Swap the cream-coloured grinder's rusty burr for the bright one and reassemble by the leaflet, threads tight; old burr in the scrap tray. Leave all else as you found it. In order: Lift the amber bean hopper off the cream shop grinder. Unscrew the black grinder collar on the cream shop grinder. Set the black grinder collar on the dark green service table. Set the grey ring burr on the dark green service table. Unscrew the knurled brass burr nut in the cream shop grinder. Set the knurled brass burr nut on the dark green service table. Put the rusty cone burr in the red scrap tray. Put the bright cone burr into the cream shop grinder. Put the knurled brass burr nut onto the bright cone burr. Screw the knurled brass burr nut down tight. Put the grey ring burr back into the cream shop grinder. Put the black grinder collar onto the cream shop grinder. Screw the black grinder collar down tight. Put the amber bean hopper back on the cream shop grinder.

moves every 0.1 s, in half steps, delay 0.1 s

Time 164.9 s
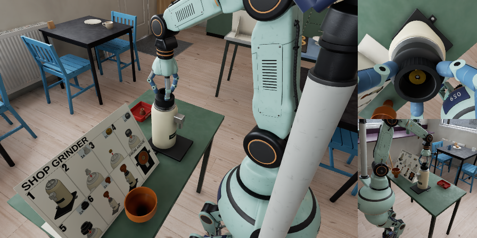C541 R491617424500600500598500483056t500465645i531518646m468518646e548518371

R500496500500392500500t500498500i502501500
R500498500499394498500t500498501i502501501m499501501
R500500500497394500500t500498501m499501501
R500500500498394501500t500498501
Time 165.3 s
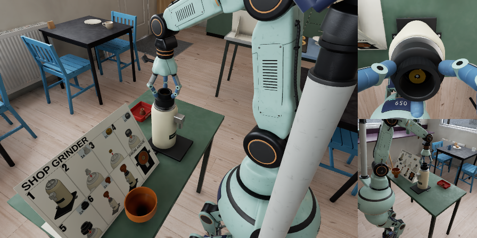C541 R491617424500600500580499560060t500462646i533519646m467519646e549518370

R500500500500394500500i501500500
R500500500500392500500
R500500500497392500500
R500500500497392500500
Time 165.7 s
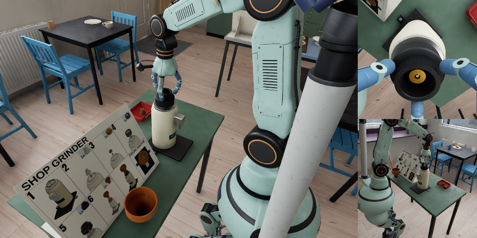C541 R491617424500600500512500599063t500460647i534520646m466520647e549518370

R500500500500394500500
R500500500500392500500
R500500500500392500500
R500500500498392501500
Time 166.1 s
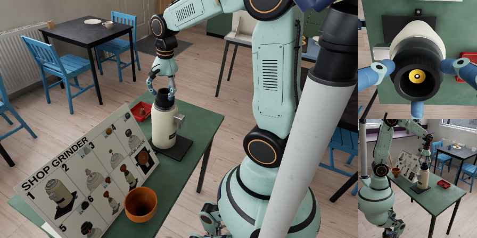C541 R491617424500600500436500577063t500460647i535520646m466520647e549518370

R500500500499394498500
R500500500499392498500
R500500500500394500500
R500500500500392500500
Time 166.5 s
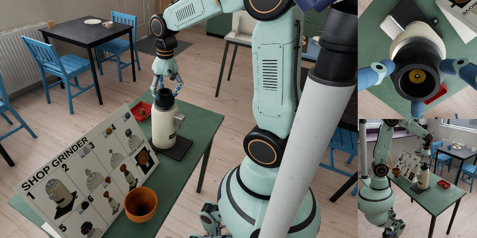C541 R491617424500600500400500507063t500460647i535520646m466520647e549518370

R500500500500392500500
R500500500497392500500
R500500500499400498500
R500500500500438500500
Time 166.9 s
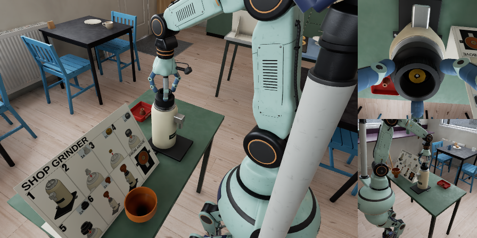C541 R491617424500600500427500432063t500460647i535520646m466520647e549518370

R500500500
R500500500500498500500
hold
R500500500500498500500t500506500i495497500m505497500
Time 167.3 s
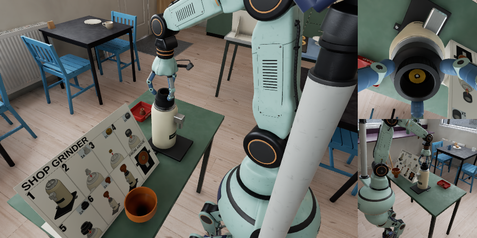C541 R491617424500600500448500414063t500460647i535520646m466520647e549518370

R500500500500484500500t500510500i491495500
R500500500500472500500t500505500i495497500m505497500
R500500500500478500500t500501500i499500500m505497500
R500500500500490500500t500509498i491494497m510495497
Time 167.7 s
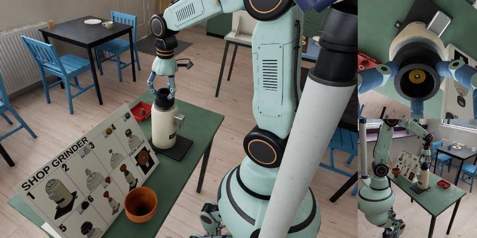C541 R491617424500600500460500408053t500466647i530518647m470517647e549518370

R500500500500500500500t500525490i471482485m530484485
R500500500500510500500t500538480i457474469m544476469
R500500500500534500500t500540477i454473464m546475464
R500498500500560500500i455474465m545475465
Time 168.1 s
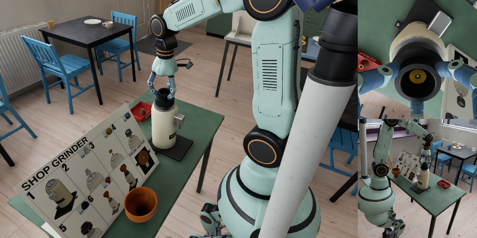C541 R491617424500600500456500410048t500469646i529516646m472516646e549518370

R499498498500586500500t500538479i455475466m544475467
R499498498502606499500t500537479m543475467
R499498498502614499500
R499498498501616502500
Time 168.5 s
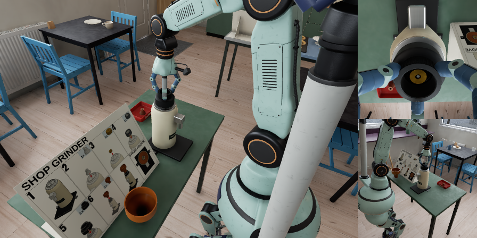C541 R491617424501600500409500459048t500469646i529516646m473516646e548518371

R499498498501614502500
R499498498502616499500i454475465m544475466
R497498500502616499500
R497498500502614499500
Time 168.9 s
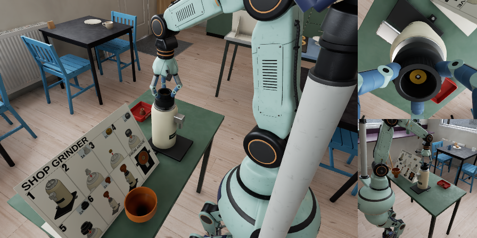C541 R491617424500600500410500543048t500469646i529516646m472516646e549518371

R497498500503614500500
R497498500503614500500
R498498501501614502500t500538478m545475465
R498498501500616500500
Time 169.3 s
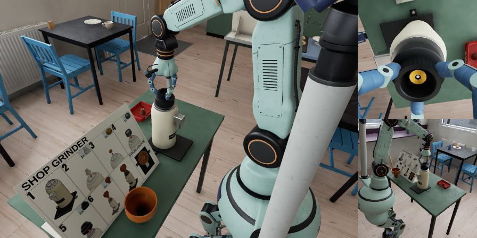C541 R491617424500600500474500597048t500469646i528516646m472516646e549518370

R498498501502616499500
R498498501502614499500
R498498501502614499500
R500498503500614500500t500538478i453474464m546474464
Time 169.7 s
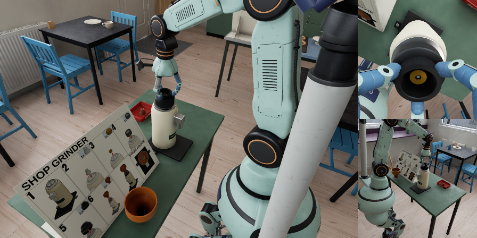C541 R491617424500600500557500582048t500469645i528516646m472516646e549518370

R500498503501616502500
R501498502502614499500
R501498502502614499500
R501498502500612500500
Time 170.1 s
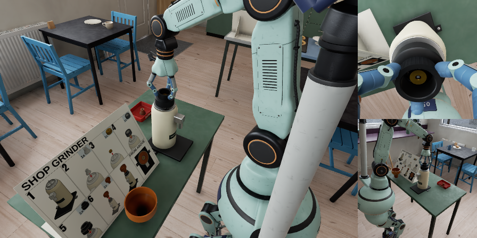C541 R491617424500600500600500509048t500469645i528516646m472516646e549518370

R501498502500592500500
R501498502500572500500
R503498500500540500500
hold
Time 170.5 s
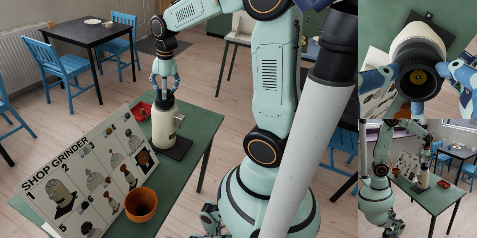C541 R490617424499600500586500449048t500469645i528516646m472516646e549518371

hold
R502498499500496500500t500530485i462479476m538479476
R502498499500490500500t500511496i485492495m515492495
R502498499500470500500t500499500i501500500m499500500
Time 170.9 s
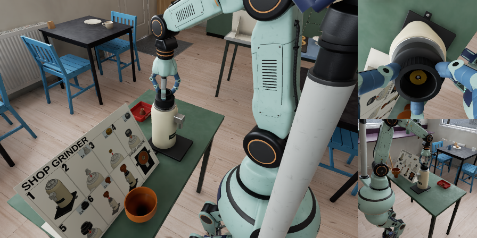C541 R491617424499600500586500448048t500469646i528517646m472516646e549518370

R500498500499446498500t500497500i503501500m498502500
R500498500499422498500t500496500i504502500m497503500
R500500500500402500500t500494500i505502500m496504500
R500500500500394500500t500494501m496503500
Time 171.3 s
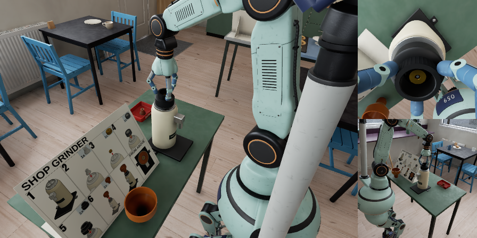C541 R491617424500600500600500492056t500464646i532518646m469518647e548518371

R500500500498392501500t500497501
R500500500498392501500
R500500500500392500500
R500500500500392500500i500500501
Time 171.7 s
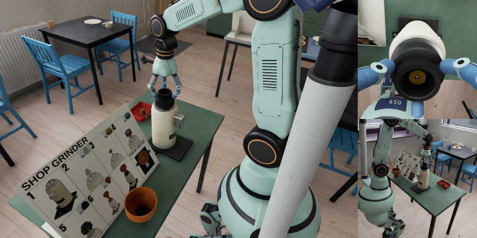C541 R491617424500600500574500567064t500460647i535520646m465520647e549518370

R500500500497394500500
R500500500497392500500
R500500500500394500500
R500500500500394500500
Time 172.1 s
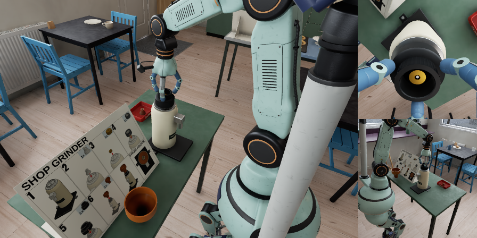C541 R491617424500600500502500600064t500460647i535520647m465520647e548518371

R500500500500392500500
R500500500497394500500
R500500500497394500500
R501500502500394500500
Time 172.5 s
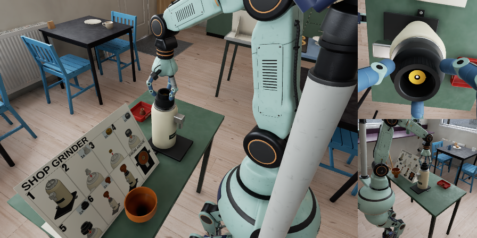C541 R491617424500600500429500570064t500460647i535520647m465520647e549518370

R500500500500392500500
R500500500500392500500
R500500500500392500500
R500500500499392498500
